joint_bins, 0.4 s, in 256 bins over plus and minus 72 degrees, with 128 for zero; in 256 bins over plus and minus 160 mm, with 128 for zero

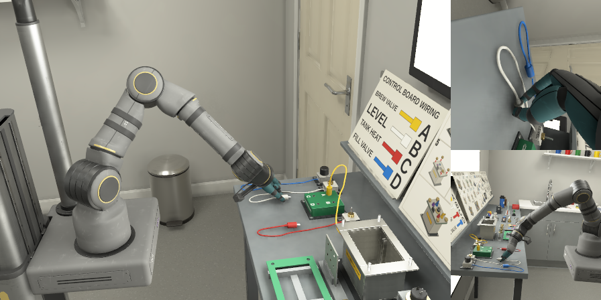R joints 127 -41 127 115 -71 -56 11, 525 152 12, 58 -1 -82, 2 100 0, 3, tips 13 27 105, 13 50 106, 5 37 61. Torso joints 570. Base. Camera 355 -951 718, 2 90 -45, 100 -5 -6

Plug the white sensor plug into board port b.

128 132 125 127 124 127 135 0 128 129 128 128 127 128 128 128 126 128 128 128 128
